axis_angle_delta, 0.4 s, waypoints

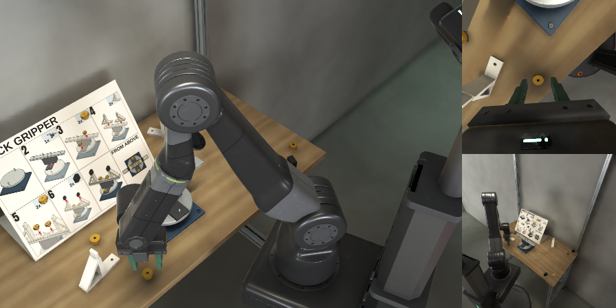R 403 161 47, 0 0 -100, -89 -46 1, 48. Base. Camera -84 702 1131, 31 -63 -71, -90 -44 0

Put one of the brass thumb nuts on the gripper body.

position: 0.1 0.6 -2.9; rotation: 0.12 -0.31 0.94 1.1
base: 0.0 0.0 0.0
